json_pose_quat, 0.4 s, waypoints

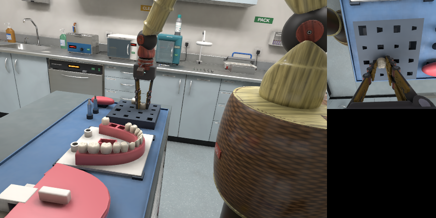R 473 -307 61, 0 0 -100, 99 -11 0, 27. Base. Camera 415 565 404, -4 -92 -38, -100 0 10
{"arm": {"position": [0.473, -0.307, 0.061], "rotation": [0.002, 0.746, 0.666, 0.000], "gripper": 0.027}, "base": [0.000, 0.000, 0.000]}

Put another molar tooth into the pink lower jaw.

{"arm": {"position": [0.477, -0.297, 0.125], "rotation": [-0.001, 0.686, 0.727, 0.000], "gripper": 0.000}}
